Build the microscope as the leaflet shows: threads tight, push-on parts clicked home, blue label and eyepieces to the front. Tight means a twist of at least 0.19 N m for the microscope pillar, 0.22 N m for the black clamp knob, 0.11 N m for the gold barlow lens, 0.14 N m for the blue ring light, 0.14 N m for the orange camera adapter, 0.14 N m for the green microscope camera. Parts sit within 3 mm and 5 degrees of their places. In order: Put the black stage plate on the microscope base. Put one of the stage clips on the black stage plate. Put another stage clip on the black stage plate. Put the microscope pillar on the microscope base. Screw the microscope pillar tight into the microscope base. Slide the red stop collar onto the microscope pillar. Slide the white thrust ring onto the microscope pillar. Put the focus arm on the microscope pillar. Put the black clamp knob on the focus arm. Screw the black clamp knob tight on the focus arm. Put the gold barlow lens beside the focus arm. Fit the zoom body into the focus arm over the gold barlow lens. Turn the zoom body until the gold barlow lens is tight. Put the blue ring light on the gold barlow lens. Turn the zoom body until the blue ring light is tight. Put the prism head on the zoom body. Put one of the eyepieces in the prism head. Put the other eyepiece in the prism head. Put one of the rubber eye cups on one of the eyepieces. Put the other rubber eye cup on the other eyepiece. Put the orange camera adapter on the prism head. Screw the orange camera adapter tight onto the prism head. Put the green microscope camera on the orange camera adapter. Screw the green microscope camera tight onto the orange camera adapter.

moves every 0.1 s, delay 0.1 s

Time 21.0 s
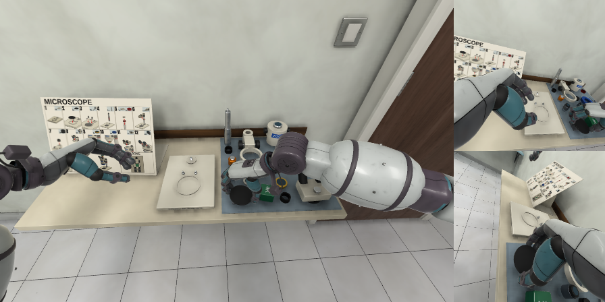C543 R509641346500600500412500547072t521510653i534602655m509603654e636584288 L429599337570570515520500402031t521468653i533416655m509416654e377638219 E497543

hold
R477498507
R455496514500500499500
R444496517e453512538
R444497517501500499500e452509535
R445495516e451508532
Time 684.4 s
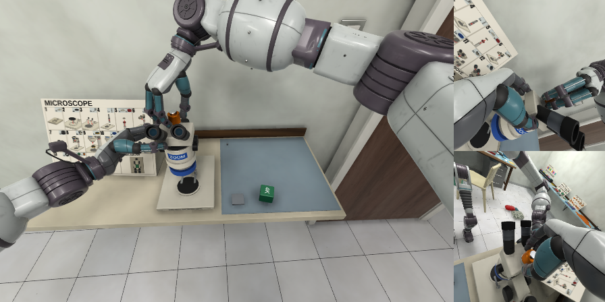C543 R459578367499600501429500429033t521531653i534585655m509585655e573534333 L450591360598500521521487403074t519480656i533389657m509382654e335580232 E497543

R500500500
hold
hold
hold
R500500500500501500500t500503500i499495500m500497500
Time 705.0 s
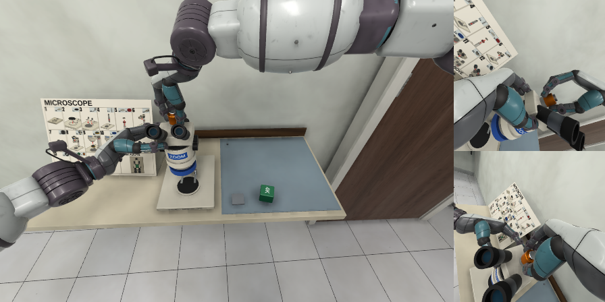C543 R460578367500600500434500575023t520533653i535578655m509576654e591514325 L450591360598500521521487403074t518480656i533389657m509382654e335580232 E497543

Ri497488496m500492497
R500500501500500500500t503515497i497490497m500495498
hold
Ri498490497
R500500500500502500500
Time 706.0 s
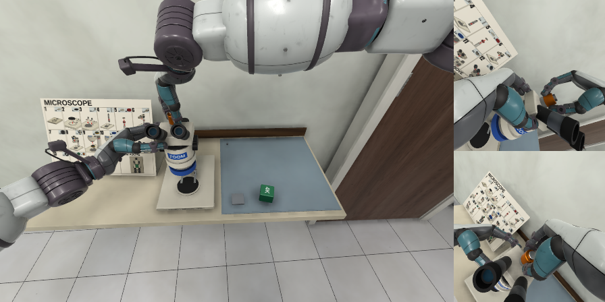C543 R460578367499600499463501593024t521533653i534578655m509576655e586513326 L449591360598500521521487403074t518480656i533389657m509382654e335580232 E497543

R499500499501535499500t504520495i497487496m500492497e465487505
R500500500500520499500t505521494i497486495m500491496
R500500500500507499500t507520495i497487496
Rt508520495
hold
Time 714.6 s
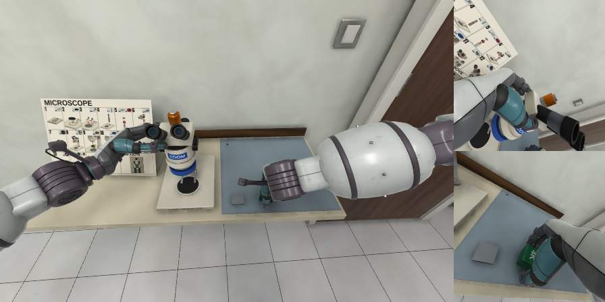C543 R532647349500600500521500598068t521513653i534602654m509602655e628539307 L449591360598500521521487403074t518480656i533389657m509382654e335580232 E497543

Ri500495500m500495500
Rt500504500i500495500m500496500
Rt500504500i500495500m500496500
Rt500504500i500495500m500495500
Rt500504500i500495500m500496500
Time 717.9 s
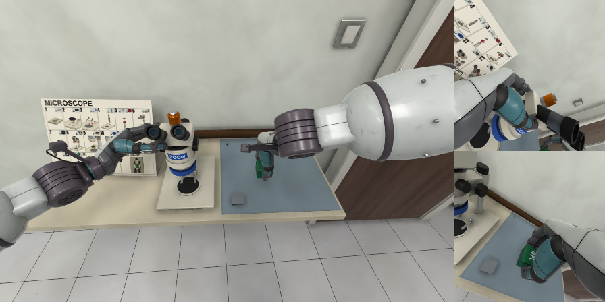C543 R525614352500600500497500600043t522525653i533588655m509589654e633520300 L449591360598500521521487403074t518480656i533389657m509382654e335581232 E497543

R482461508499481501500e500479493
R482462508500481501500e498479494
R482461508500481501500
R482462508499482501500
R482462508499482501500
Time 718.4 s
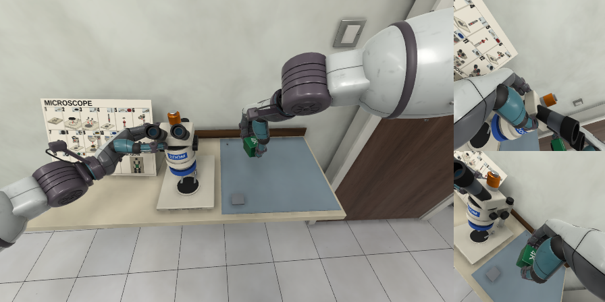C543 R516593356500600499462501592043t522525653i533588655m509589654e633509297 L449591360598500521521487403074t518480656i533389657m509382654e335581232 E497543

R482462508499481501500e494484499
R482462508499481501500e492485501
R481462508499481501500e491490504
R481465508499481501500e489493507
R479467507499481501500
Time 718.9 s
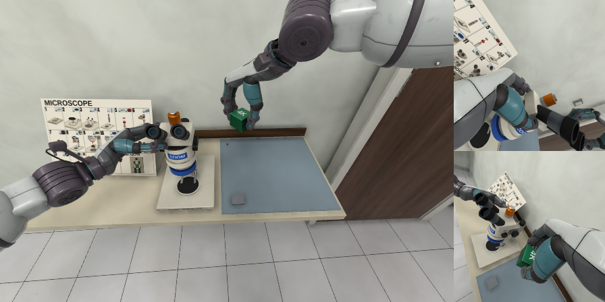C542 R506573360500600498432502574043t522525653i533588655m509589654e629501298 L450591360598500521521487403074t518480656i533389657m509382654e335581232 E497543

R476471507499482501500
R474475507499482501500
R471480506499481500500e476503520
R468484506500481500500e472504522
R464489505500482501500e468506524
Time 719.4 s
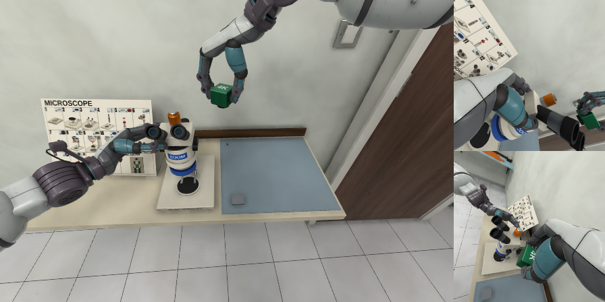C543 R493558364500600497411502545043t522525653i533588655m509589654e619501306 L449591360598500521521487403074t518480656i533389657m509382654e335581232 E497543

R462493505499482501500e464509526
R459498505499481500500e462512526
R457502504500481500500e457512526
R456505504500482501500e456513524
R459507504499483501500e456515522
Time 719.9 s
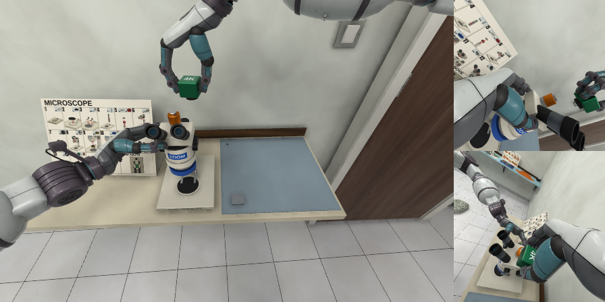C543 R472555366501600496401501512043t522525653i533588655m509589654e599506319 L449591360598500521521487403074t518480656i533389657m509382654e335580232 E497543

R473512503499489500500
R488515501500495500500
R498516500
R501515500
R500510501
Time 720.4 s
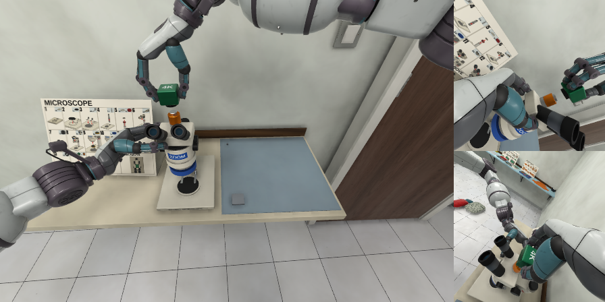C543 R459561367501600496400501494043t522525653i533589655m509589654e586512326 L450591360598500521521487403074t518480656i533389657m509382654e335581232 E497543

R499504501
hold
hold
R501500500t500514498i500493499m499494499
hold
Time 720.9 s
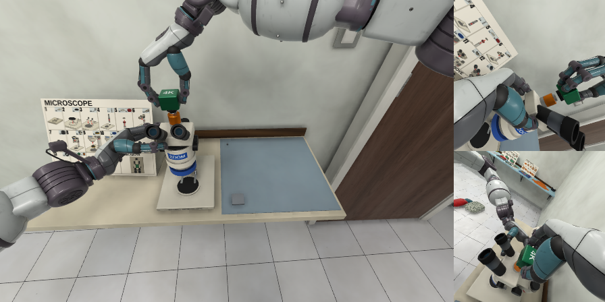C543 R459564367501600496400501494043t522525653i533589655m509589654e586514327 L450591360598500521521487403074t518480656i533389657m509382654e335581232 E497543

hold
R501501500501500501500
R501503499501500502500
R501504500501501502500
R500504501
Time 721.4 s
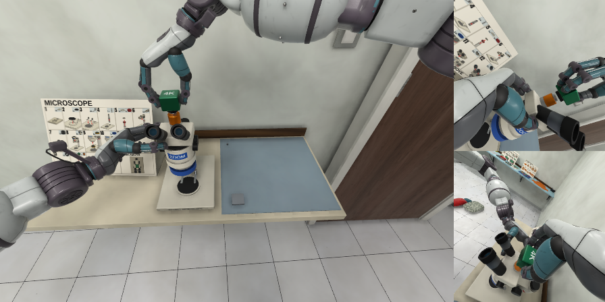C543 R460565367500600497400499494043t521525653i534589655m509589655e587515326 L450591360598500521521487403074t518480656i533389657m509382654e335581232 E497543

R500504500e502499499
R500504500e500500500
Re500500500
hold
hold
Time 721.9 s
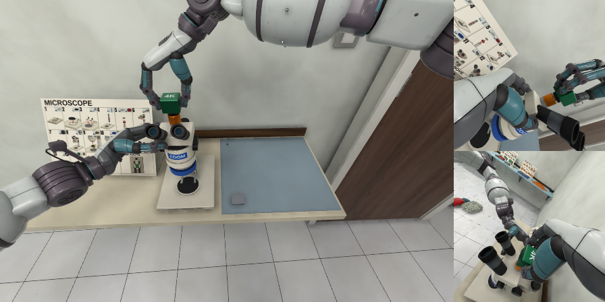C543 R460566367499600497400498495043t521526653i534589655m509590655e588515326 L450591360598500521521487403074t518480656i533389657m509382654e335581232 E497543

hold
R500501501
R500502501
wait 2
R500502501500505500500
R500502501500513500500
R500502501500522500500e509474490
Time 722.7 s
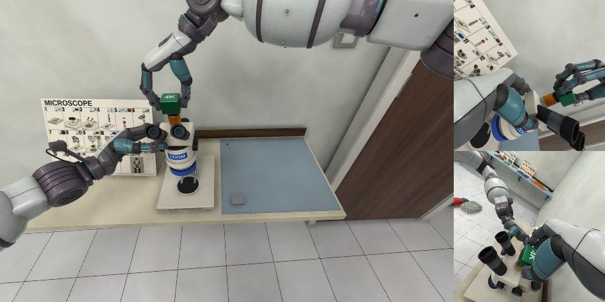C543 R459567367498600497400498498043t521526653i534589655m509590655e589515326 L450591360598500521521487403074t518480656i533389657m509382654e335581232 E497543

R500502501500529500500
R500501502500533500500
R500501502500533501500e496453483
R500501502501532501500
R500501502501531500500e486461486
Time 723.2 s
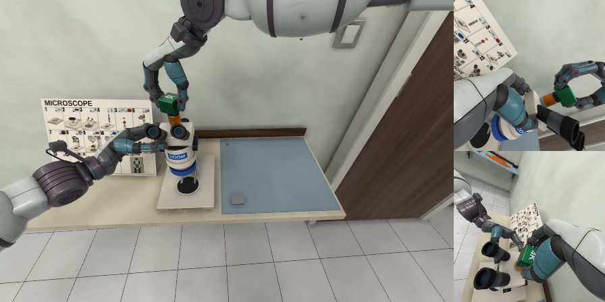C542 R459567367497600497412499548043t521525653i534588655m509589654e590496319 L449591360598500521521487403074t518480656i533389657m509382654e335581232 E497543

R499501502501532500500e487481495
R499501502501534500500e489504506
R500502502501536500500e488519514
R500502502500540500500e478517515
R499501501500545500500
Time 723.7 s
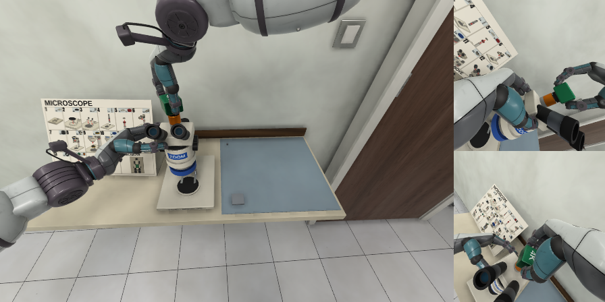C542 R459567367496600500456499590043t521525653i534588655m509589654e584490319 L449591360598500521521487403074t518480656i533389657m509382654e335581232 E497543

R498501501500549499500
R498501501501551499500e442485503
R499501500501551499500
R500501500500550498500t503514497e441495502
R499501501499538498500
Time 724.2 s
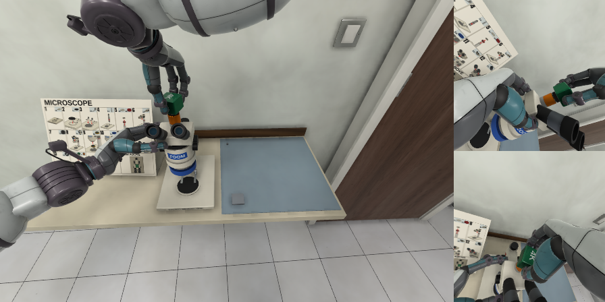C542 R460567368496600503543499590043t520525653i534588655m509589654e561487322 L450591360598500521521487403074t518479656i533389657m509382654e335581232 E497543

R498501500499518498500
R500501500500505499500
hold
Rt504515498
hold
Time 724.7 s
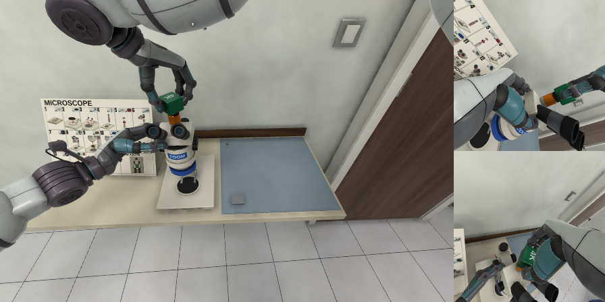C542 R460567368498600504571498570043t520525653i534587655m508589654e550486322 L449591360598500521521487403074t518480656i533389657m509382654e335581232 E497543

Rt504514498
Rt502507499i500497499m500497499
Rt499500500i500501500m500500501
Rt500499500m500501500
Ri500501500m500501500
Rt501500500i500501500m500501500
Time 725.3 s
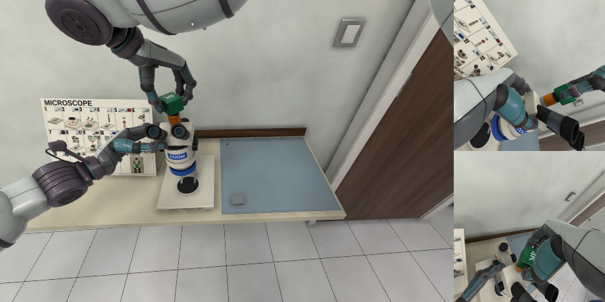C542 R460567368499600504571498570046t519523653i534588655m509589655e550486322 L449591360598500521521487403074t518480656i533389657m509382654e335581232 E497543

Rt501499500i500502500m500502500
Rt501495500i500506500m500506500
Rt501491500i500510500m500509500
Rt501490500i500512500m500510500
Rt501490500i500511500m500511500
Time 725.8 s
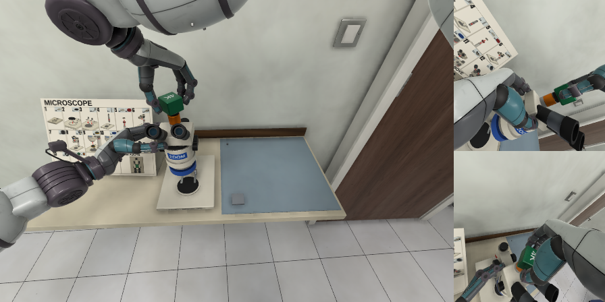C543 R460567368499600504571498570061t521516653i534597655m509598655e550487322 L449591360598500521521487403074t518480656i533389657m509382654e335581232 E497543

Rt501494500i500508500
Rt500498500
hold
hold
R500500500499495500500
R500500500499488499500
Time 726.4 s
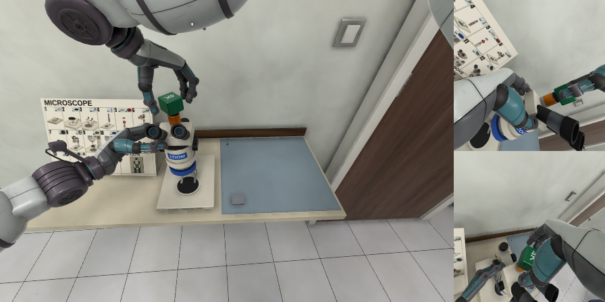C543 R460567368499600504571498570077t521509653i534607655m509607655e550487322 L449591360598500521521487403074t518480656i533389657m509382654e335581232 E497543

R501500501500475500500e524497498
R500501501500461500500
R502500501500452500500e553506498
R502500501499450500500
R501500500499451501500e555518498
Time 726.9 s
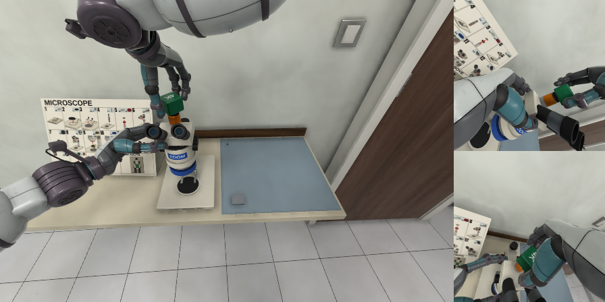C542 R460567368499600502524498597077t521509653i534607655m509607655e565487321 L450591360598500521521487403074t518480656i533389657m509382654e335581232 E497543

R500501500499453501500
R500500501500456501500e540516496
R501501501500460501500e532514496
R501500501499463501500
R500501501499464501500e519527504
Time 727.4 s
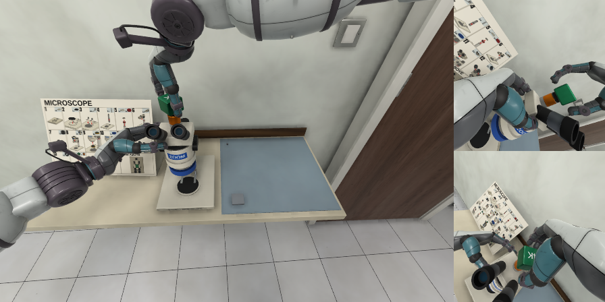C543 R460567367500600501443499582077t521509653i534607655m509607655e587495320 L449591360598500521521487403074t518480656i533389657m509382654e335581232 E497543

R500501501499465501500
R500501501499465501500
R500501500499465501500
R500501500499465500500e492535512
R500501500499464500500
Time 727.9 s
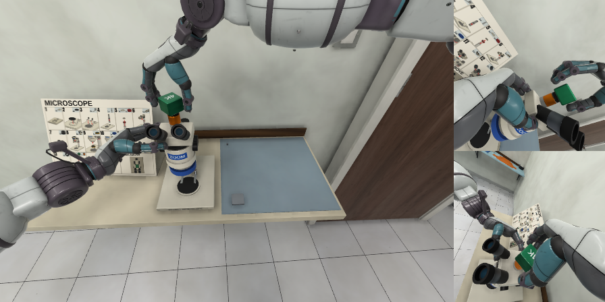C543 R460567367499600500405499530077t521509653i534607655m509607655e593512324 L449591360598500521521487403074t518480656i533389657m509382654e335581232 E497543

R499501500499461500500e477532514
R499501500499458499500
R499501500499455499500e459521514
R499501499499453499500
R498500499499463499500e458506509
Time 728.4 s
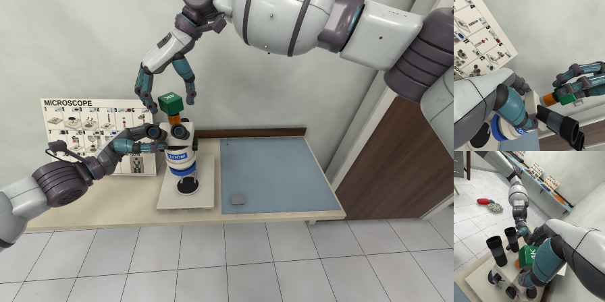C543 R460567367499600501410500457077t521509653i534607655m509607655e580527331 L449591360598500521521487403074t518480656i533389657m509382654e335581232 E497543

R498501500499482499500
hold
hold
hold
hold
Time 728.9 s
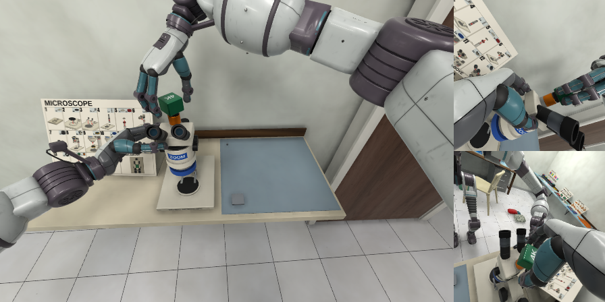C542 R460568367499600500429500430077t521509653i534607655m509607655e569530333 L449591360598500521521487403074t518480656i533389657m509382654e335581232 E497543

hold
Rt500502500
Rt500505500i500497500m500496500
R500500500t500506500i500496500m500495500
Rt500505500i500496500m500495500
Rt500504500i500496500m501495500
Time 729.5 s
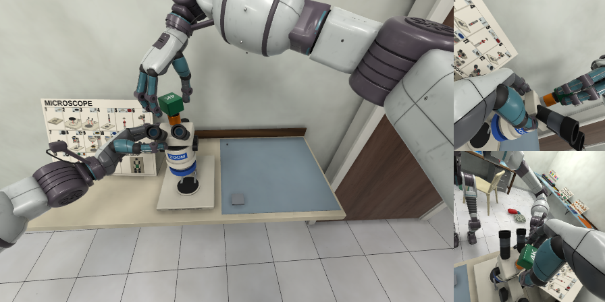C543 R460568367500600500428500430070t521513653i534605655m509603655e569529333 L449591360598500521521487403074t518480656i533389657m509382654e335581232 E497543

Rt500504500i500495500m501495500
Rt500504500i500495500m500495500
Rt500504500i500495500m500494500
Rt500503500i500495500m500494500
Rt500503500i500494500m500494500
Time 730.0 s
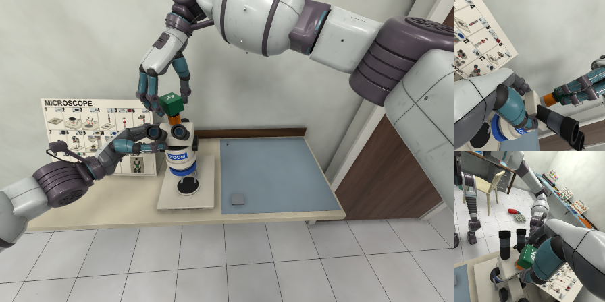C543 R460567367500600500428500430057t522519653i534598655m509596655e569529333 L449591360598500521521487403074t518480656i533389657m509382654e335581232 E497543

Rt500504500i500494500m500494500
Rt500504500i500494500m500499500
Rt500504500i500494500
Rt500504500i500499500
Rt500501500i499498499m500497499
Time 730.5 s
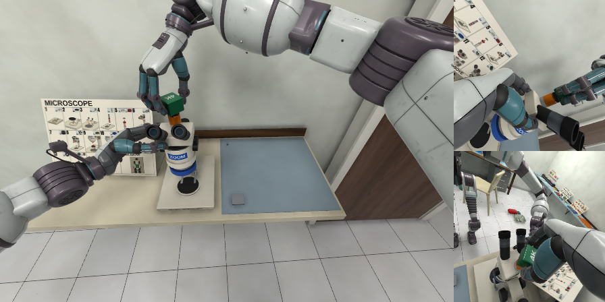C543 R460567367500600500428500430046t522525653i534590655m509592655e569529333 L450591360598500521521487403074t518480656i533389657m509382654e335581232 E497543

Rt500505499i499495499m500495498
Rt501510498i499492498m499492498
Rt501513498i499491499m499492498
hold
R501500501500503500500
R501500501500509500500
R501500501500523500500
R501500502500539500500e541489490
R502500502500545500500
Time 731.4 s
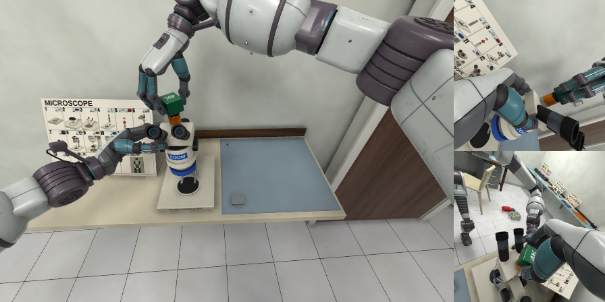C543 R460567367500600500418500443043t522526653i533589655m509590654e574529332 L450591360598500521521487403074t518480656i533389657m509382654e335581232 E497543

R502500501501544501500e538476486
R501500502501542501500e530468485
R501500501501539501500
R501500501501536501500e514464486
R501500502501535501500
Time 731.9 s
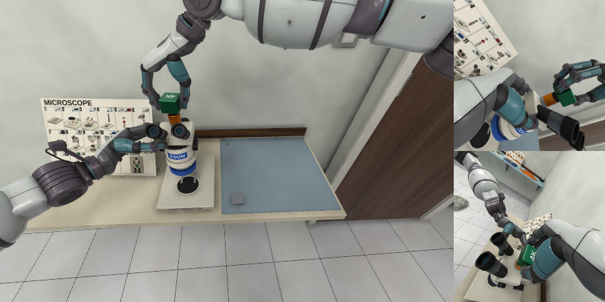C542 R460567367501600499402501518043t522526653i534589655m509590654e591514325 L450591360598500521521487403074t518480656i533389657m509382654e335581232 E497543

R501500501501535501500
R501500501501534501500t499512497i499492498
R500500501501535500500e491488499
R500500501501538499500e484495504
R500500501501541500500
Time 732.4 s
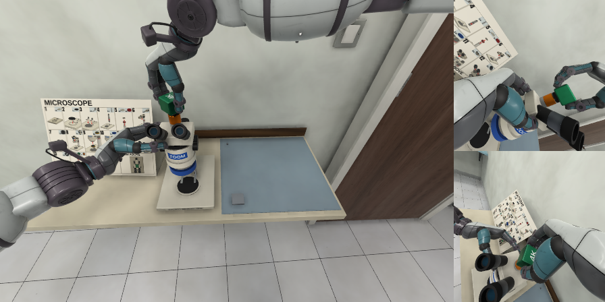C542 R460567367500600499432500574043t522525653i533588655m509589654e590500321 L450591360598500521521487403074t518480656i533389657m509382654e335581232 E497543

R500500500501545500500e464476501
R500499499501548499500
R499499500500550499500e447479502
R499500500500551499500
R499500499500550498500e442488501
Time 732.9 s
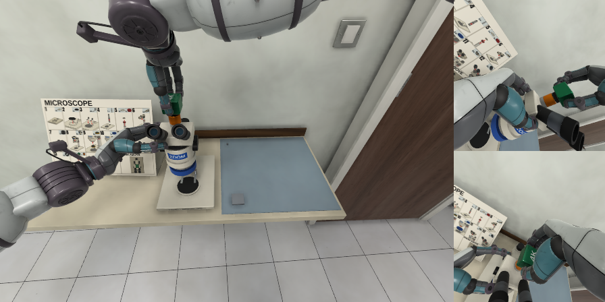C542 R460567367498600499511501599043t521525653i533588655m509589654e571491323 L450591360598500521521487403074t518480656i533389657m509382654e335581232 E497543

R499499499500548498500
R499499499500533498500
R499499499499514499500
R500499499499504499500
hold
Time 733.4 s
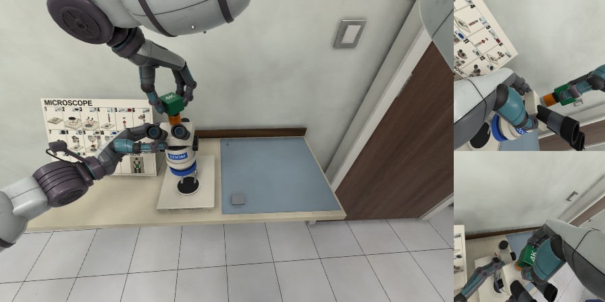C543 R460568367499600500571500571043t520525653i533588655m509589654e551490323 L450591360598500521521487403074t518480656i533389657m509382654e335581232 E497543

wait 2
Rt501512499i500494499m500495499
Rt500505500i500498500m500498500
Rt500499500i499500500m500500499
Ri499500500m500500499
R500500500i500501500m500501500
